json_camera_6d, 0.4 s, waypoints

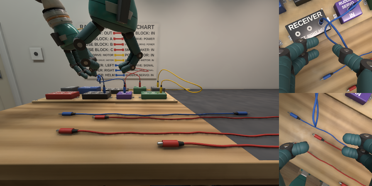R -75 -59 235, -26 81 52, 84 -8 54, 50, tips 0 -34 131, 12 33 132, -12 33 132. L -185 -75 346, 27 82 50, 87 0 -49, 22, tips 0 20 146, 12 -19 146, -12 -19 147. Base. Head 0 13. Camera 125, 0 -98 -22
{"right": {"position": [-0.075, -0.059, 0.235], "rotation": [-0.480, -0.575, 0.663, 0.838, -0.076, 0.541], "gripper": 0.050, "thumb": [0.000, -0.034, 0.131], "index": [0.012, 0.033, 0.132], "middle": [-0.012, 0.033, 0.132]}, "left": {"position": [-0.185, -0.075, 0.346], "rotation": [0.402, -0.569, 0.718, 0.874, 0.003, -0.487], "gripper": 0.022, "thumb": [0.000, 0.020, 0.146], "index": [0.012, -0.019, 0.146], "middle": [-0.012, -0.019, 0.147]}, "base": [0.000, 0.000, 0.000], "head": [0.000, 0.219]}

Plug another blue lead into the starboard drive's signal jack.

{"right": {"position": [-0.071, -0.065, 0.234], "rotation": [-0.508, -0.563, 0.652, 0.822, -0.089, 0.563], "gripper": 0.048, "thumb": [0.000, -0.032, 0.130], "index": [0.012, 0.031, 0.131], "middle": [-0.012, 0.030, 0.131]}, "left": {"position": [-0.182, -0.083, 0.341], "rotation": [0.405, -0.575, 0.711, 0.869, 0.000, -0.496], "gripper": 0.022, "thumb": [0.000, 0.021, 0.146], "index": [0.012, -0.020, 0.146], "middle": [-0.012, -0.020, 0.147]}, "base": [0.000, 0.000, 0.000], "head": [0.000, 0.219]}
